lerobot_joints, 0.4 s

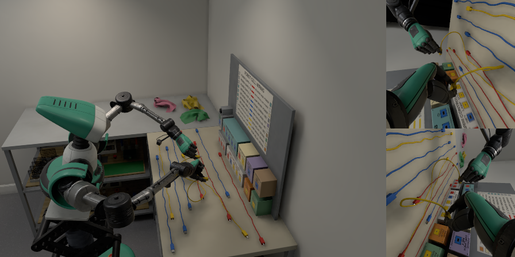R joints 119 51 -106 103 101 -30 -58, 619 -85 151, 71 4 -71, -5 100 1, 4, tips 16 32 125, 16 58 126, 6 45 64, -10 42 57, -22 42 52. L joints 129 52 -117 108 91 -26 -43, 610 105 150, 71 4 -70, -5 100 0, 4, tips 15 -33 124, 16 -59 126, 7 -45 64, -10 -43 57, -22 -41 51. Torso joints 189. Base. Camera 405 -1278 1091, 12 87 -48, 99 -14 -1
{"right_j1.pos": 119.2, "right_j2.pos": 50.8, "right_j3.pos": -106.0, "right_j4.pos": 102.9, "right_j5.pos": 100.6, "right_j6.pos": -29.6, "right_j7.pos": -58.4, "right_grip.pos": 4, "right_thumb_x.pos": 15.6, "right_thumb_y.pos": 32.3, "right_thumb_z.pos": 124.6, "right_index_x.pos": 15.7, "right_index_y.pos": 57.7, "right_index_z.pos": 126.1, "right_middle_x.pos": 6.4, "right_middle_y.pos": 44.8, "right_middle_z.pos": 64.0, "right_ring_x.pos": -10.0, "right_ring_y.pos": 42.2, "right_ring_z.pos": 57.0, "right_little_x.pos": -22.2, "right_little_y.pos": 41.8, "right_little_z.pos": 51.7, "left_j1.pos": 129.0, "left_j2.pos": 52.2, "left_j3.pos": -117.1, "left_j4.pos": 108.2, "left_j5.pos": 90.8, "left_j6.pos": -25.9, "left_j7.pos": -42.9, "left_grip.pos": 4, "left_thumb_x.pos": 15.3, "left_thumb_y.pos": -32.9, "left_thumb_z.pos": 124.2, "left_index_x.pos": 15.6, "left_index_y.pos": -58.6, "left_index_z.pos": 126.1, "left_middle_x.pos": 6.7, "left_middle_y.pos": -44.7, "left_middle_z.pos": 63.8, "left_ring_x.pos": -9.9, "left_ring_y.pos": -42.7, "left_ring_z.pos": 56.9, "left_little_x.pos": -22.0, "left_little_y.pos": -41.5, "left_little_z.pos": 51.2, "t1.pos": 189.2, "forward.pos": 0.0, "left.pos": 0.0, "turn_left.pos": 0.0}

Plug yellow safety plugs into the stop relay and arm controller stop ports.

{"right_j1.pos": 118.8, "right_j2.pos": 50.6, "right_j3.pos": -105.9, "right_j4.pos": 102.2, "right_j5.pos": 101.2, "right_j6.pos": -29.6, "right_j7.pos": -59.1, "right_grip.pos": 0, "right_thumb_x.pos": 16.6, "right_thumb_y.pos": 41.0, "right_thumb_z.pos": 122.4, "right_index_x.pos": 16.8, "right_index_y.pos": 48.6, "right_index_z.pos": 123.7, "right_middle_x.pos": 6.4, "right_middle_y.pos": 44.8, "right_middle_z.pos": 64.1, "right_ring_x.pos": -10.1, "right_ring_y.pos": 42.2, "right_ring_z.pos": 57.1, "right_little_x.pos": -21.9, "right_little_y.pos": 41.9, "right_little_z.pos": 51.8, "left_j1.pos": 128.7, "left_j2.pos": 51.8, "left_j3.pos": -117.0, "left_j4.pos": 107.5, "left_j5.pos": 91.2, "left_j6.pos": -25.8, "left_j7.pos": -43.3, "left_grip.pos": 0, "left_thumb_x.pos": 16.1, "left_thumb_y.pos": -40.6, "left_thumb_z.pos": 122.2, "left_index_x.pos": 16.6, "left_index_y.pos": -50.2, "left_index_z.pos": 123.3, "left_middle_x.pos": 6.6, "left_middle_y.pos": -44.7, "left_middle_z.pos": 63.3, "left_ring_x.pos": -10.0, "left_ring_y.pos": -42.8, "left_ring_z.pos": 57.1, "left_little_x.pos": -21.7, "left_little_y.pos": -41.5, "left_little_z.pos": 51.2, "t1.pos": 189.1, "forward.pos": 17.7, "left.pos": -4.3, "turn_left.pos": 0.6}
